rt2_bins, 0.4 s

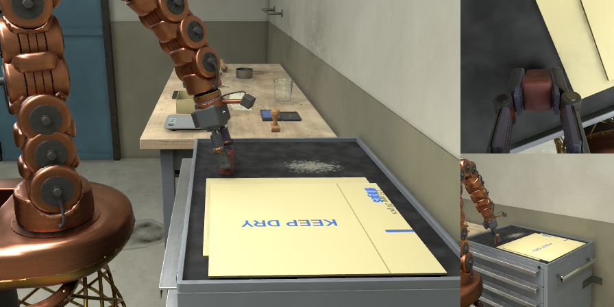R 419 97 36, 30 -13 -95, -38 -92 0, 25. Camera 393 -923 419, 3 94 -34, 100 -3 0

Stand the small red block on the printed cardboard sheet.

0 140 108 159 128 128 125 254
